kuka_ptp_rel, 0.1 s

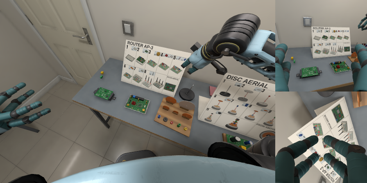R joints 73 78 -53 135 -110 93 107, 451 -300 1156, 54 -13 -83, -44 79 -41, 8, tips 19 -12 131, 19 12 131, -19 12 131, -19 -12 131. L joints -27 16 59 140 -64 77 -134, 339 302 1181, 71 -70 -7, -70 -71 7, 112, tips 19 66 131, 19 -66 131, -19 -66 131, -19 66 131. Torso joints 766. Base. Camera 123 -11 1456, 57 -8 -81, -14 -99 0

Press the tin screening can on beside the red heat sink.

R: PTP_REL {A1 0.17, A2 1.04, A3 0.57, A4 -0.31, A5 0.46, A6 -0.53, A7 -0.78}
R: GRIP(8.1)
